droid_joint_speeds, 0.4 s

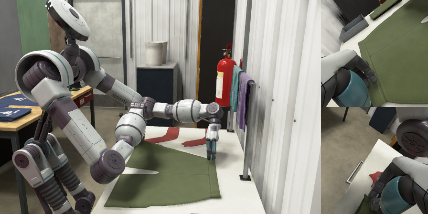R joints 62 16 -72 120 49 -74 -2, 393 221 862, 0 0 -100, 0 100 0, 0, tips 21 54 150, 30 69 154, 6 69 152. L joints 70 22 -36 64 79 -84 -70, 813 122 836, 0 -7 -100, 0 100 -7, 56, tips 21 -19 154, 30 -96 154, 5 -96 155. Torso joints 490. Base. Camera 729 -1372 1502, -13 96 -26, 99 13 0

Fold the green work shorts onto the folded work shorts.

[0.00, 0.00, 0.00, 0.00, 0.00, 0.00, 0.00, 1.00, 0.000, 0.000, 0.000, 0.000, 0.000, 0.000, 0.000, 0.000, 0.000, -0.01, 0.00, 0.01, -0.02, 0.01, 0.01, -0.03, 0.53, 0.000, 0.000, 0.000, 0.000, 0.000, 0.000, 0.000, 0.000, 0.000, 0.000, 0.000, 0.000, 0.000]
